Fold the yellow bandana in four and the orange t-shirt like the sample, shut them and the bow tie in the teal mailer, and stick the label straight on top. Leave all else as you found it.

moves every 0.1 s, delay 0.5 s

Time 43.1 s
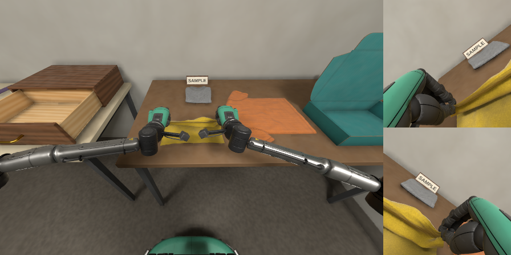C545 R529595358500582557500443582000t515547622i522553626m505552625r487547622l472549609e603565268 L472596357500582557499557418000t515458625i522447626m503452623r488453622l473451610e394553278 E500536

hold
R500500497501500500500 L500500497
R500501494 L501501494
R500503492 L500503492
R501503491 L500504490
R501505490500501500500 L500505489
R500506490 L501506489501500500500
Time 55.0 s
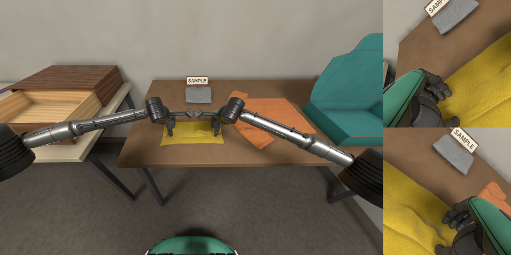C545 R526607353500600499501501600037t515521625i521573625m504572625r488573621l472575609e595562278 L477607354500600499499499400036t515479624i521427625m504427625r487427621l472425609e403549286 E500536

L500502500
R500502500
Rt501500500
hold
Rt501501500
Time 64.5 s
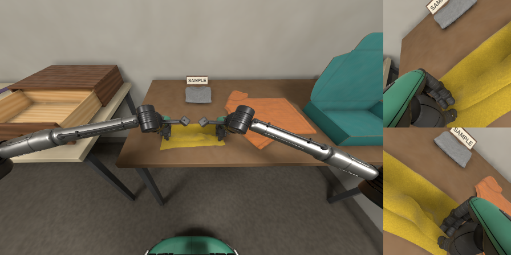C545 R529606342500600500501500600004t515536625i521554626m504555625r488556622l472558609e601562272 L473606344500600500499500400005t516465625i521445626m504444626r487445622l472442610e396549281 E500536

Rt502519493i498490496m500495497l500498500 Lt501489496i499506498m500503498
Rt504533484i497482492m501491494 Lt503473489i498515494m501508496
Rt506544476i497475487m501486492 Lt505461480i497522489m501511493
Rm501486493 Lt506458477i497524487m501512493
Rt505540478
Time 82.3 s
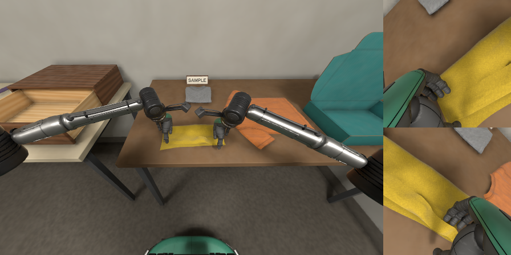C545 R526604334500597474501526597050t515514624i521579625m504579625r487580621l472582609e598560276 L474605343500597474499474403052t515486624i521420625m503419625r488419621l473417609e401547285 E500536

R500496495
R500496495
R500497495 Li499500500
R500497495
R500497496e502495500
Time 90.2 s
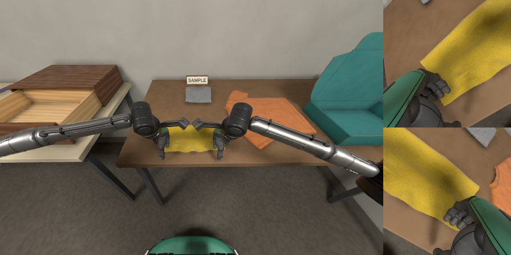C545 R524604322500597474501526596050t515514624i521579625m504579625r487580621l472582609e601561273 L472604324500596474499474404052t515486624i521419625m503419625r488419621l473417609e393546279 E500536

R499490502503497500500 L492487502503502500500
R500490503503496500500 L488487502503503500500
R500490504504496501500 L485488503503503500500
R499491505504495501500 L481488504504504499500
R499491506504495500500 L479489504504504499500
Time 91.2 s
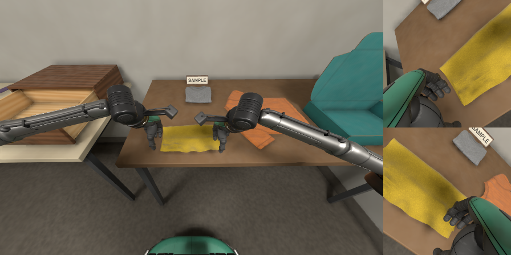C545 R524594325501599484491516598050t515514624i521579625m504579625r487580621l472582609e603558273 L465590326499599483494483402052t515486624i521419625m503419625r488419621l473417609e386541273 E500536

R498496505503494501500 L477490503503504500500
R497496504503495501500 L478490503503504499500
R497496503503495501500 L479490503503504499500
R497496504503495501500 L480491502503504500500
R497497504502495500500 L481492502503503500500
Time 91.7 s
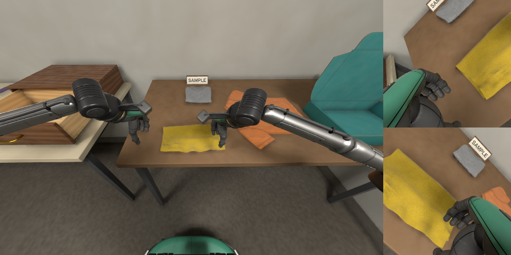C545 R523591328502600491482509598050t515514624i521579625m504579625r487580621l472582609e604556273 L453585329499599489487489401052t515486624i521419625m503419625r488419621l473417609e378538262 E500536

R497497503502495500500 L483492502502503500500
R497498503502496501500 L484493502502503499500
R497498503502496501500 L485494501502503499500
R497499502502497501500 L486494500502503500500
R498499501502497500500 L488495501502502500500
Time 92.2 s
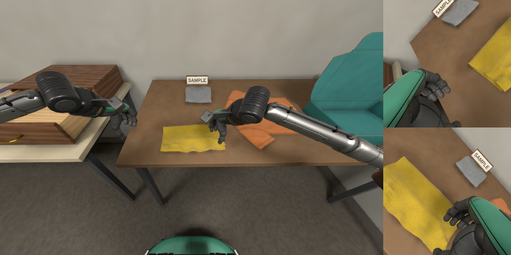C545 R522589331501600496472504596050t515514624i521579625m504579625r487580621l472582609e604556272 L442580331499600495480495402052t515486624i521419625m503419625r488419621l473417609e374535252 E500536

R498500501501498500500 L491496501501502500500
L495498501
hold
hold
hold
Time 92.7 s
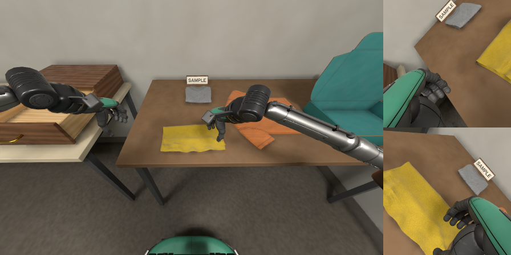C545 R520588332500600499465501594050t515514624i521579625m504579625r487580621l472582609e604556272 L433577332500600499475499403052t515486624i521419625m503419625r488419621l473417609e371533245 E500536

R498499501500497500500t500501500r500499500l500499500
R495499502500494500500t500506500i500497500m500498500
R492498503500492500500t500501500i501500500m501500500
R489498503500491500500i500499500m500499500e497497505
R488499504500490500500
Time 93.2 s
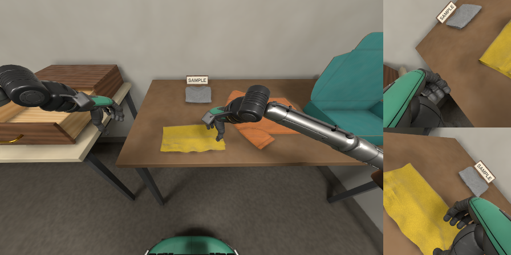C545 R520588333500600500464500593050t515514624i521579625m504579625r487580621l472582609e604556272 L431576332500600499473499404052t515486624i521419625m503419625r488419621l473417609e371533243 E500536

R488499504500489500500
R486499504500487501500
R485499504501486501500
R484499504501486500500
R483499504500486500500
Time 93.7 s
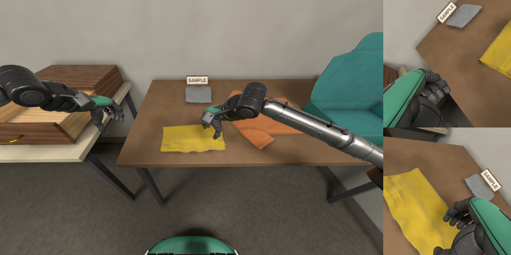C545 R516588334500600500453500588047t515516624i521578625m504579625r487579621l472581609e603556274 L431576333500600499473499404052t515486624i521419625m503419625r488419621l473417609e371533243 E500536

R482499505500485500500
R481500505500484500500
R480499505500484500500
R480499505500484500500
R479500505500484501500
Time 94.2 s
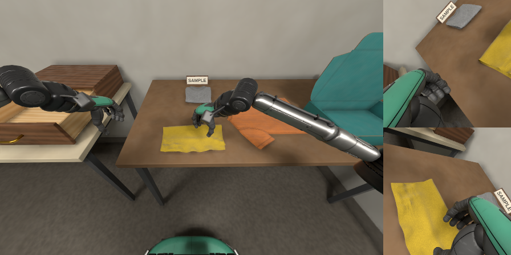C545 R509587336500600501434500575047t515515624i521578625m504578625r487579621l472581609e599556278 L431576333500600499473499404052t515486624i521419625m503419625r488419621l473417609e371533243 E500536

R477502505500484501500
R476503506500484500500
R475504506501484500500
R475506505501485500500
R477508504500485500500
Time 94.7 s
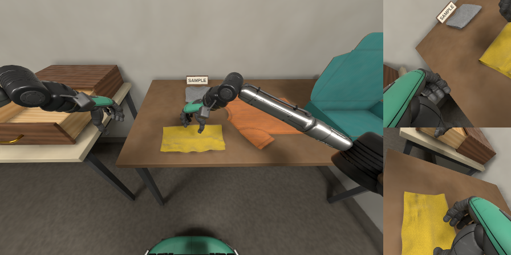C545 R499587339500600500416500554047t515515624i521578625m504578625r487579621l472581609e591556284 L431576333500600499473499404052t515486624i521419625m503419625r488419621l473417609e371533243 E500536

R480509504500486500500
R484510503500487500500
R488511502500488500500
R491512502500489500500
R493516501501492501500e490502501
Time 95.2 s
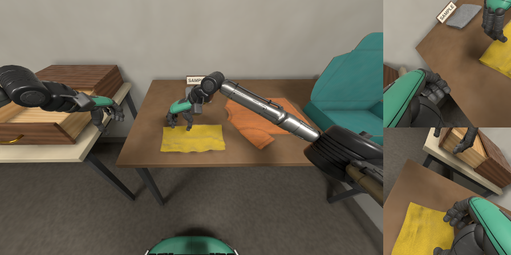C545 R486590342500600500404500528047t515515624i521578625m504578625r487579621l472581609e579557290 L431576333500600499473499404052t515486624i521419625m503419625r488419621l473417609e371533243 E500536

R495521500501494501500e493504500
R497522500500496500500
R498521500500497500500 L500500499
R499512501500498500500
L500499500501500500500
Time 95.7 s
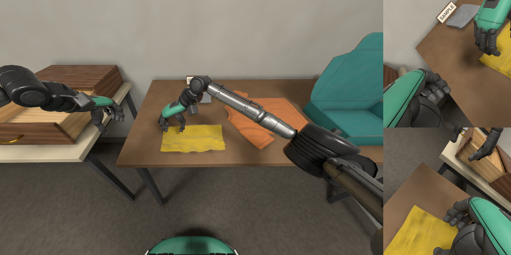C545 R479595344500600500400500506047t515515624i521578625m504578625r487579621l472581609e568558293 L431576333500600499473499404052t515486624i521419625m503419625r488419621l473417609e371533243 E500536

L500499500
hold
hold
hold
R500500500
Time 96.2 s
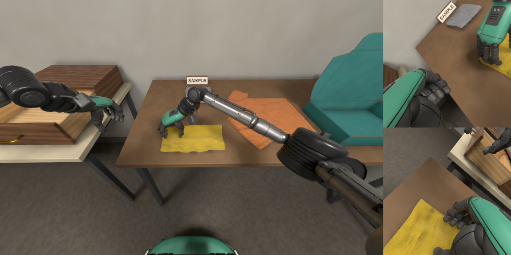C545 R478605344500600500400500500047t515515624i521578625m504578625r487579621l472581609e565560292 L431577332500600499473499404052t515486624i521419625m503419625r488419621l473417609e371533243 E500536

R500502500
R500503499
R500503499
R501502500
R501503500
R500503500
R500503500
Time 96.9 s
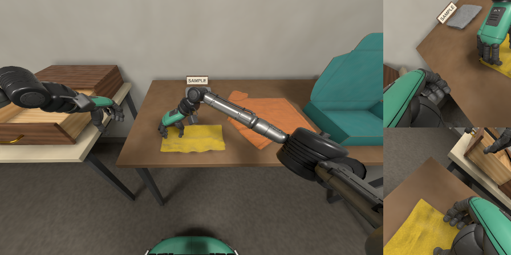C545 R478605344500600500400500500047t515515624i521578625m504578625r487579621l472581609e565560292 L431576333500600500473500404052t515486624i521419625m503419625r488419621l473417609e371533243 E500536

R500503500
R500503499
R500502499
R500503500
R500503500i500501500
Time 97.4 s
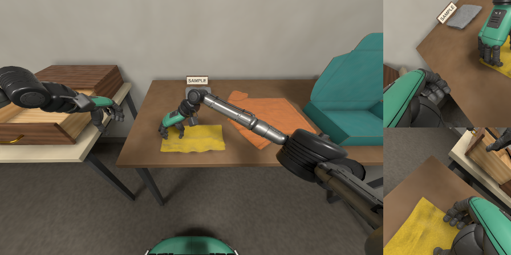C545 R478607344500600500400500500047t515515624i521578625m504578625r487579621l472581609e565561292 L431576333500600500473500404052t515486624i521419625m503419625r488419621l473417609e371533243 E500536

hold
hold
Rm501501500
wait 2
Rt500505500i500496500m500496500r500495500l500494500
hold
Ri500495500m500496500r500495500l500494500
Rt500504500i500496500m500496500r500495500l500494500
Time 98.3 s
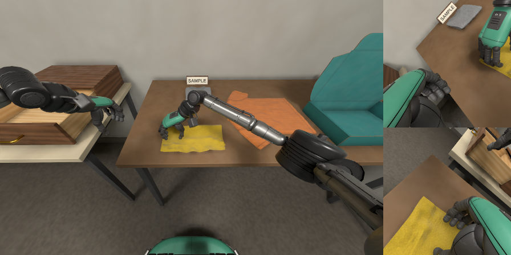C545 R478607344499600500400499500048t515515624i521578625m504578625r487579621l472581609e565562292 L431576333500600500473500404052t515486624i521419625m503419625r488419621l473417609e371533243 E500536

Rt500504500i500496500m500496500r500495500l500495500
Rt500504500i500496500m500496500r500495500l500495500
Rt500504500i500496500m500496500r500495500l500495500
R501502500t500505500i500495500m500496500r500495500l500495500
Rt500505500m500496500r500495500l500495500
Rt500505500i500495500m500496500r500495500l500495500
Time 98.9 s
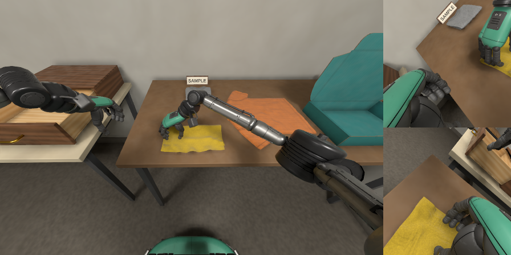C545 R478607344500600500400500500041t515518624i521574625m504574625r487573621l472574609e565562292 L431576333500600500473500404052t515486624i521419625m503419625r488419621l473417609e371533243 E500536

R500503500t500505500i500495500m500496500r500495500l500495500
Rt500505500i500495500m500496500r500495500l500495500
Rt500506500i500495500m500496500r500495500l501495500
Rt500506500i500495500m500496500r500495500l501495500
Rt500506500i500495500m500496500r500495500l500495500
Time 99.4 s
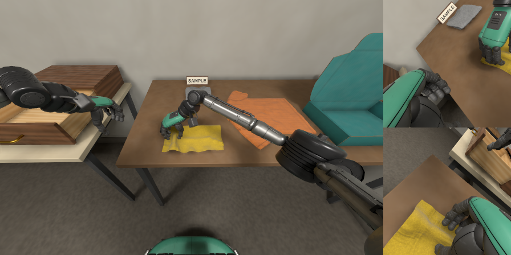C545 R478607344500600500400500500031t515522624i521568625m504568625r487565621l472566609e565562292 L431576333500600500473500404052t515486624i521419625m503419625r488419621l473417609e371533243 E500536

Rt500507500i500494500m500496500r500495500l500495500
R500502500t500507500i500494500m500496500r500495500l500495500
Rt500507499i500494499m500496500r500495500l500495500
Rt501508499i500493499m500495500r500494500l500496500
R501503500t501507499i500494499m500495500
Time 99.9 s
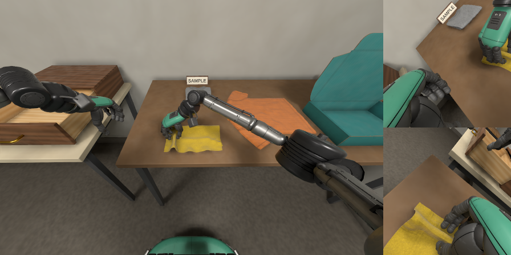C545 R478607344500600500400500500019t515527625i521562626m504561625r487558622l473558609e565562292 L431576333500600500473500404052t515486624i521419625m503419625r488419621l473417609e371533243 E500536

Rt501503500m500495500
Rt500501499i500495499m500494499
Ri500495499m500499499
Rt500502499
Rt500507499i500499500m500498499
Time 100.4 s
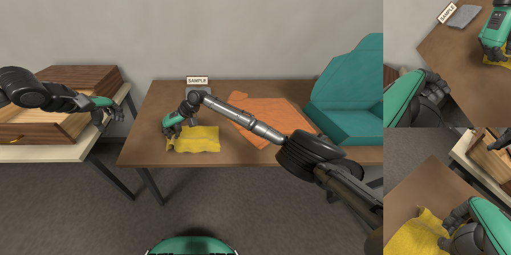C545 R478607344500600500400500500006t514534625i521554625m504556626r487550622l472550609e565562292 L431576333500600500473500404052t515486624i521419625m503419625r488419621l473417609e371533243 E500536

Rt501511498i500498499m500496499
Rt501514496i499496498
Rt501514496m500496499
Ri499494498
hold
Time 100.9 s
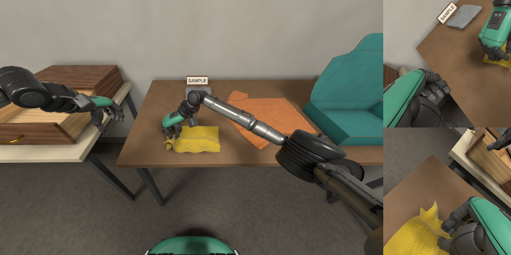C545 R478607344500600500400500500003t515533625i521550625m504553625r487547622l472549609e565562292 L431576333500600500473500404052t515486624i521419625m503419625r488419621l473417609e371533243 E500536

hold
Rm500496498
hold
hold
hold
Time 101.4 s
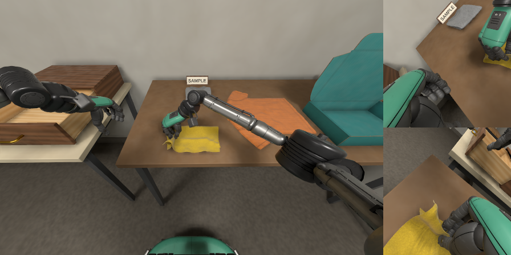C545 R478607344500600500400500500000t515537625i521551626m504551626r487547622l472549609e565562292 L431576333500600500473500404052t515486624i521419625m503419625r488419621l473417609e371533243 E500536

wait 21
Rt502520493i499490496m501495498
Rt503529488i499485493m501492496
Rt504530487i499484493
hold
Rm500491496
Rt504530486
hold
Rt504531486i500483492
R500500500m502492496
R500498500
R501496500500500501500
R502494500500500502500
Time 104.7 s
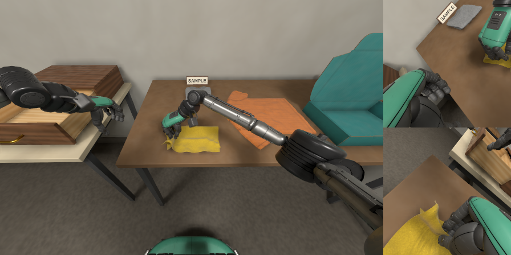C545 R478607344500600500400500500000t515537625i520551626m503550625r487547622l472549609e565562292 L431576333500600500473500404052t515486624i521419625m503419625r488419621l473417609e371533243 E500536

R502492500500501502500
R502490500500501502500
R503489501500500502500
R504490501500500503500
R504490500500500503500
R505490500500500504500
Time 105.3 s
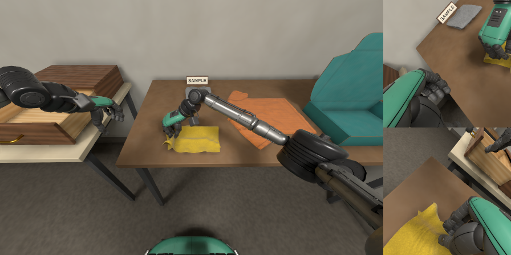C545 R478606344498600500400498500000t515538625i519552626m504550626r487547622l472549609e566562292 L431576333500600500473500404052t515486624i521419625m503419625r488419621l473417609e371533243 E500536

R507489500500500505500
R509490501500500506500
R510490501500500506500
R511492500500500506500
R512492500500500506500
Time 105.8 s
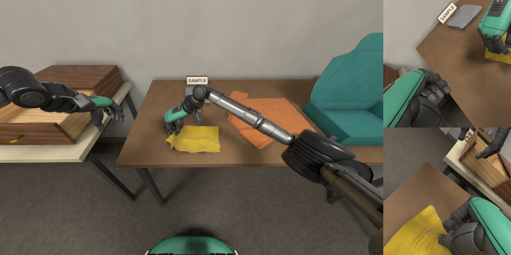C545 R480600344494600500400494501000t515538625i519552626m504550626r487547622l472549609e568561291 L431576333500600500473500404052t515486624i521419625m503419625r488419621l473417609e371533243 E500536

R512494500500500506500
R512494501500500506500
R512496501500500506500
R512496500500500507500
R512497500500500507500
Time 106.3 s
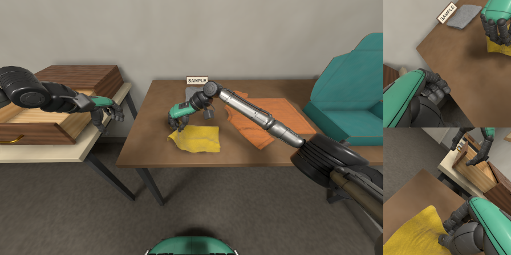C545 R484596344483599500401483501000t515538625i519552626m504550626r487547622l472549609e574563289 L431576333500600500473500404052t515486624i521419625m503419625r488419621l473417609e371533243 E500536

R512496500500500506500
R512497500500500506500
R512498500500500507500
R513499500499500507500
R513500500499500507500e509503493
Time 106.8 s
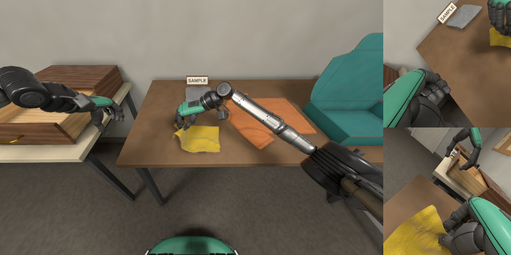C545 R490593344472596501404472501000t515538625i519552626m504550626r487547622l472549609e580565285 L431576333500600500473500404052t515486624i521419625m503419625r488419621l473417609e371533243 E500536

R512501500500500506500
R512502500500500506500
R511502500500500507500
R511503501500500507500
R510504500500500506500
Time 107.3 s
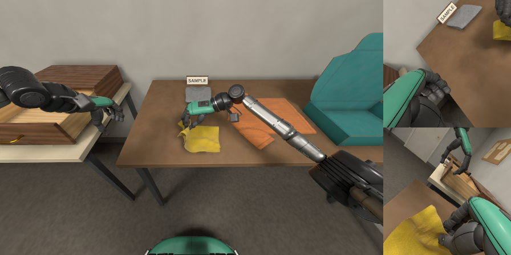C545 R495592345461592500408461501000t515538625i519552626m504550626r487547622l472549609e584568281 L431576333500600500473500404052t515486624i521419625m503419625r488419621l473417609e371533243 E500536

R510504500500500506500
R510505500500500506500
R510505500500500506500
R509505500500500505500
R509505500500500505500
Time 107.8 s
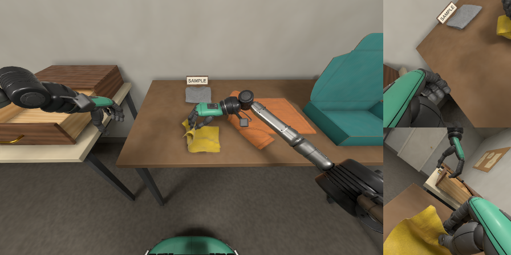C545 R501593345451587501413451501000t515538625i519552626m504550626r487547622l472549609e588571277 L431577333500600500473500404052t515486624i521419625m503419625r488419621l473417609e371533243 E500536

R509505500500500505500
R509506500500500505500
R508507500500499504500
R507507500500499504500
R506507500500500503500
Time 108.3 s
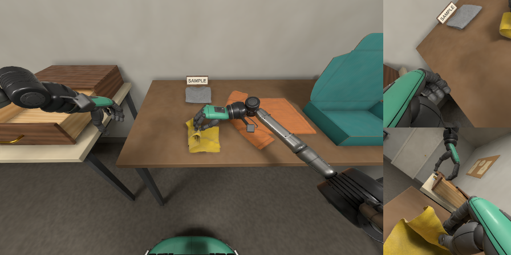C545 R505595345443582501418443501000t515538625i519552626m504550625r487547622l472549609e589575273 L431577333500600500473500404052t515486624i521419625m503419625r488419621l473417609e371533243 E500536

R506507500500500503500
R505506500500500503500
R504505500500500503500
R503503500
hold
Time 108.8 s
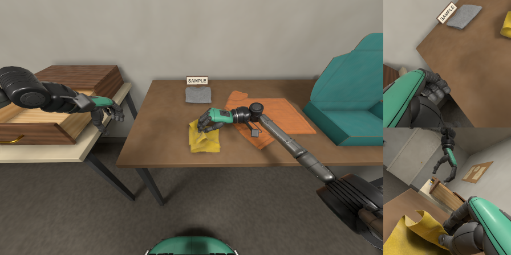C545 R509598345436577501423436500000t515538625i519552626m504550625r487547622l472549609e588577271 L431577333500600500473500404052t515486624i521419625m503419625r488419621l473417609e371533243 E500536

hold
hold
R501500500
R502501500
R503502500
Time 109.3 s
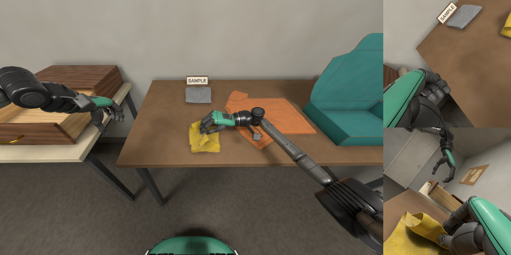C545 R511601345433574501426433501000t515538625i519552626m504550625r487547622l472549609e588579270 L431577333500600500473500404052t515486624i521419625m503419625r488419621l473417609e371533243 E500536

R503502499
hold
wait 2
Rt503526488i500485494m500494496r500502500l500502500
Rt502510495i501499498m500505499r499511501l499508501
Rt501491499i502514501m500517500r499523502l499519501
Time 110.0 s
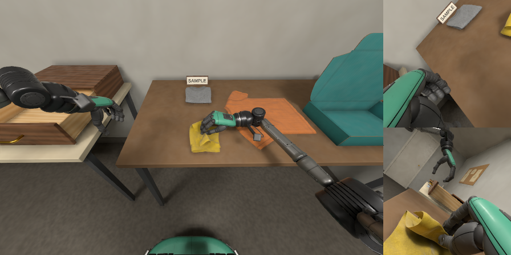C545 R512601345433574501426433501000t515538625i519552626m504550625r487547622l472549609e588579269 L431577333500600500473500404052t515486624i521419625m503419625r488419621l473417609e371533243 E500536

Rt501484500i503517500r500517500l500520500
Rt500480501i502518499m500517500r501510499l501514499
Rt499489501i501510499m500509500r501506498l501508499
Ri500504500l501504500
Rr500504500
Rt500501500
hold
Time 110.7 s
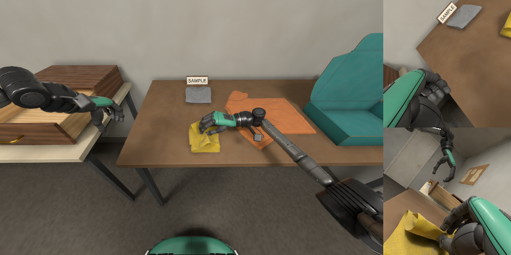C545 R512601345433574501426433501015t516533623i520562626m504563625r486566623l471565610e588579269 L431577333500600500473500404052t515486624i521419625m503419625r488419621l473417609e371533243 E500536

R500499500500500498500
R500498500500500496500
R500496500500500494500
R499495500500500492500
R499493501500500490500
R499493500500500488500
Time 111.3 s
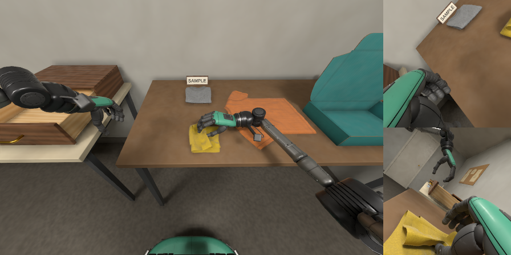C545 R512601345433574501426433501035t515522624i521572626m504572625r487572622l473574610e588579269 L431577333500600500473500404052t515486624i521419625m503419625r488419621l473417609e371533243 E500536

R499493500500500488500e507484509
R498493500500500487500e506484510
R498493500500500487500
R497494499500500487500
R497493500500500487500
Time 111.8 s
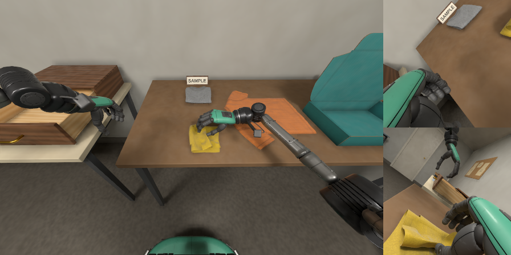C545 R512600345442582501418442501035t515522624i521572626m504572625r487572622l473574610e590576271 L431577333500600500473500404052t515486624i521419625m503419625r488419621l473417609e371533243 E500536

R498494500500500487500
R497495499500500488500
R497496499500500489500
R497496499500500491500
R498496499500500492500
